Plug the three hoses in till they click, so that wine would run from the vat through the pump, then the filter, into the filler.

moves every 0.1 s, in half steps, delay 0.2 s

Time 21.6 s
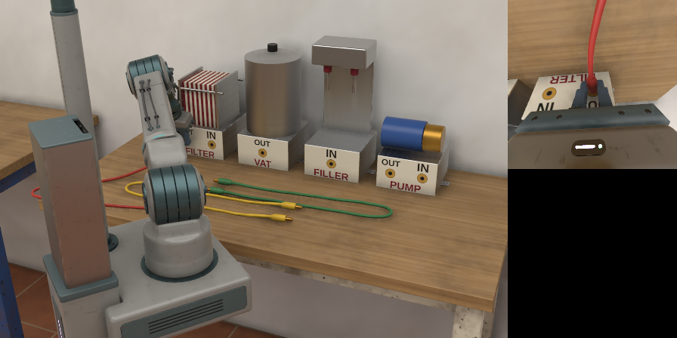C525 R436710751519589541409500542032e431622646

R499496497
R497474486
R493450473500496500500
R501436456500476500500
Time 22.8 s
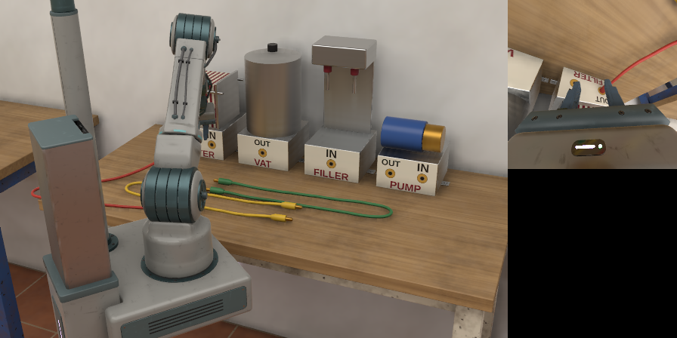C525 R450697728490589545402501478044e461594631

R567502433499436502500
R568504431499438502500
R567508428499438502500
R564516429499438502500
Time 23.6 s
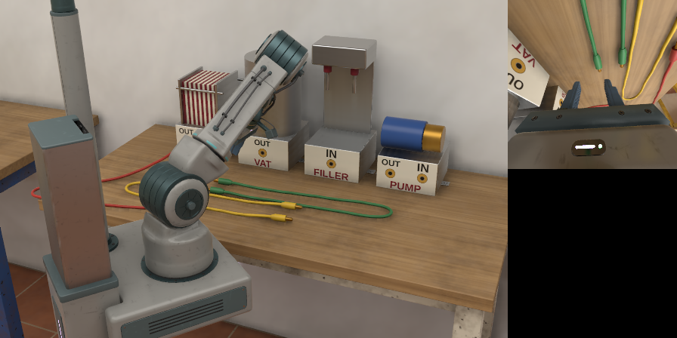C525 R476701700460589521454500411044e510602613

hold
hold
hold
R489524503
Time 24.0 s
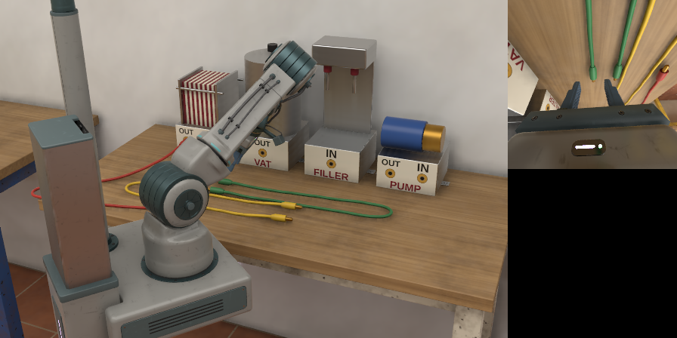C525 R476706698458589515467500406044e515608614

R478548505500502500500
R471562506
R474558508500504500500
R480542506
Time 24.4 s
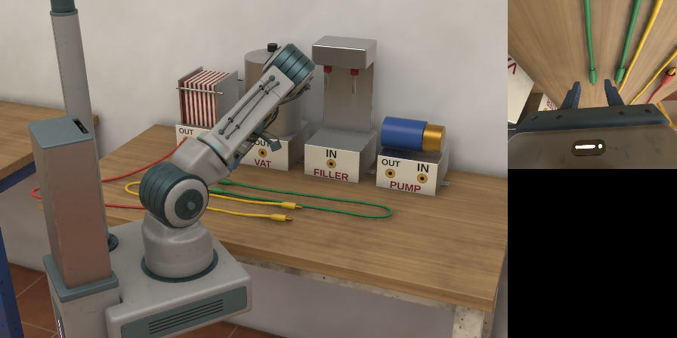C525 R473712699458589516466500406044e514610616

R488528504
R495512501
hold
hold
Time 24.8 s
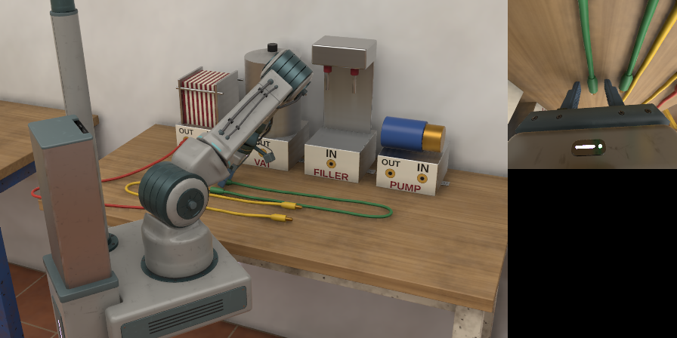C525 R470720700458589516465500406044e513615621

R500500500
R500500500500500500460
R500500500500500500460
R500500500500500500477
hold
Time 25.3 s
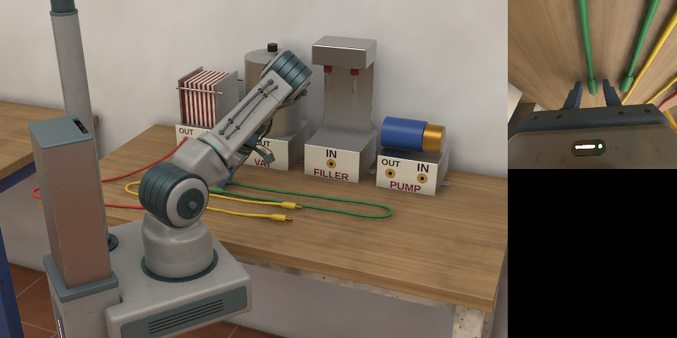C525 R469720700458589516465500406023e513616621

R501496498
R508472498500504500500
R516444496500510500500
R530418493500524500500
R547408489500536500500
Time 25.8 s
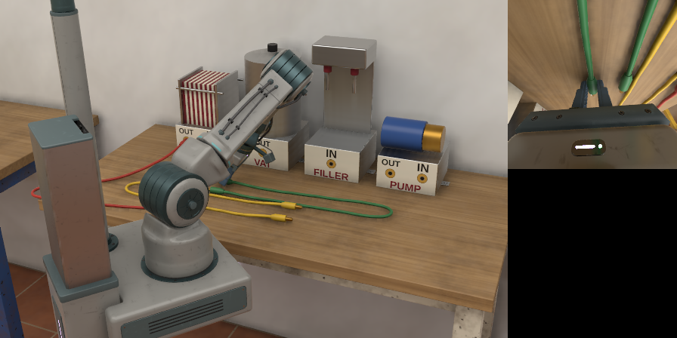C525 R470718700458589516464500407017e513614620

R571422483498542499500
R592448476498542499500
R605476473500544500500
R610492469500544500500
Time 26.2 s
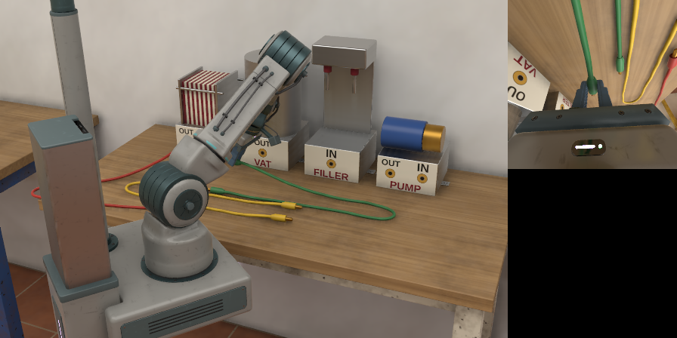C525 R479702697463589525444500417017e512601609

R611498467500544500500
R613500468500542500500
R613502468500542500500
R613500468498544499500
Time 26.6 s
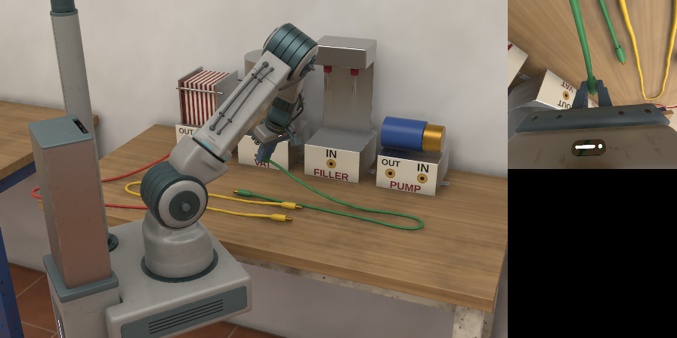C525 R501698691472589535422500438017e514595598

R613500468498544499500
R613500468499544497500
R614500466501544498500
R614498466501544498500
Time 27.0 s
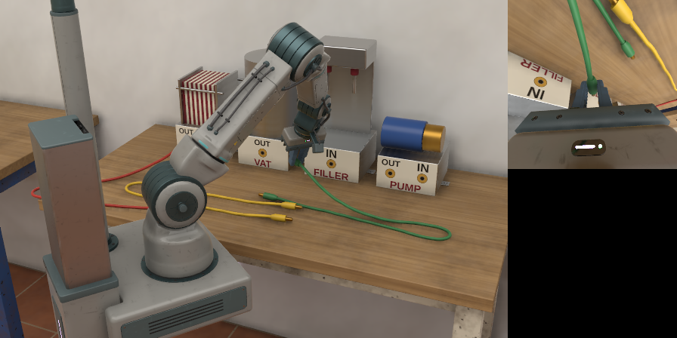C525 R524698685484590542406500465017e516593591

R614498466500544500500
R614500466500544500500
R614502466498544499500
R612506470498544499500
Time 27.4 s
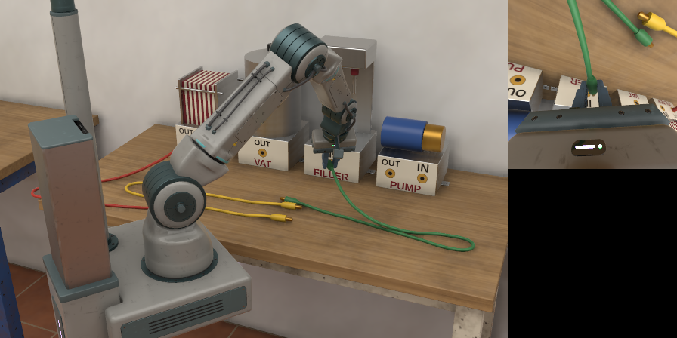C525 R548698678498589545400500495017e518593588

R609522482498542499500
R600538493501540498500
R573546507501532498500
R542542516501520498500
